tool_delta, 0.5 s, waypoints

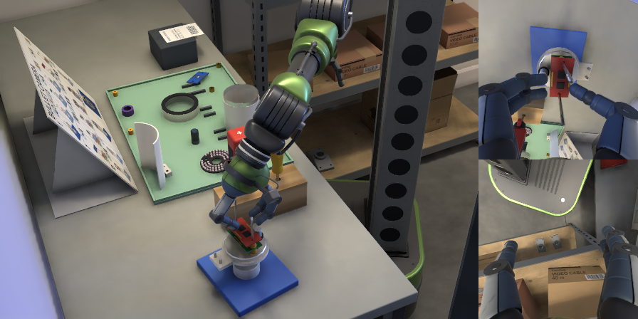R 215 1246 1900, -8 99 -15, -95 -12 -29, 126, tips 0 -75 146, 12 74 147, -12 74 147. L -27 904 913, -4 100 -7, -84 -7 -53, 29, tips 0 24 130, 12 -23 131, -12 -23 130. Base. Camera 1902, -3 63 77, 100 4 0

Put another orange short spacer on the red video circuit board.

R500500500i500500500m500500500 L502504445500500500500t500500500i500500500m500500500 B500500500
